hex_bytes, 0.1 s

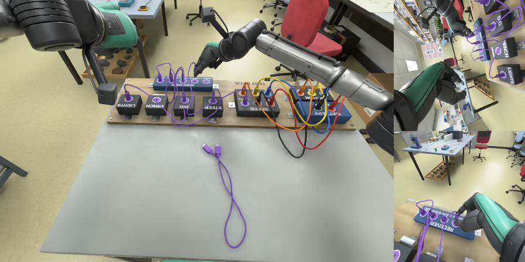R 0 325 530, -58 82 1, 5 2 100, 1, tips 14 36 124, 15 60 127, 7 45 63, -10 43 56, -22 41 51. L -192 192 401, -56 57 60, -74 -3 -67, 13, tips 15 -27 124, 15 -67 125, 6 -44 74, -10 -40 66, -22 -39 60. Base. Head 0 40. Camera 398, 0 77 64, 100 0 0

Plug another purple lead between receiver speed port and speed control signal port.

8038057FC800800800FFF8008008008008008008008008007F47FE80F800800800800800800800800800DD3800800800800800800800800800800800800800800800800800800800800
